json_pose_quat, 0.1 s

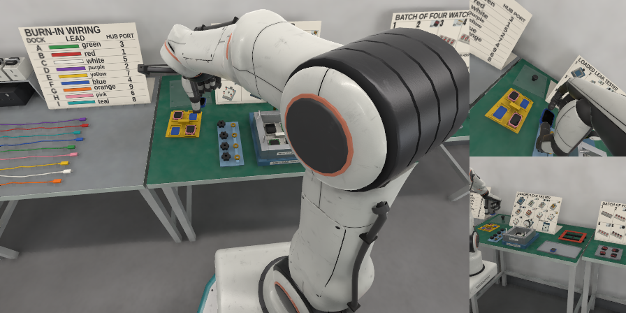R 625 202 153, 1 -1 -100, 99 -14 1, 21, tips 24 38 155, 24 95 156, 9 64 89, -15 61 80, -31 60 72. Base. Head -6 54. Camera 14 149 673, 59 -6 -81, -10 -99 0
{"arm": {"position": [0.625, 0.202, 0.153], "rotation": [0.006, 0.756, 0.655, -0.001], "gripper": 0.021, "thumb": [0.024, 0.038, 0.155], "index": [0.024, 0.095, 0.156], "middle": [0.009, 0.064, 0.089], "ring": [-0.015, 0.061, 0.080], "little": [-0.031, 0.060, 0.072]}, "base": [0.000, 0.000, 0.000], "head": [-0.104, 0.941]}

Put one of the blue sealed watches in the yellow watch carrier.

{"arm": {"position": [0.640, 0.260, 0.121], "rotation": [0.007, 0.751, 0.661, 0.004], "gripper": 0.006, "thumb": [0.025, 0.045, 0.153], "index": [0.025, 0.088, 0.153], "ring": [-0.015, 0.060, 0.080]}, "head": [-0.106, 0.941]}
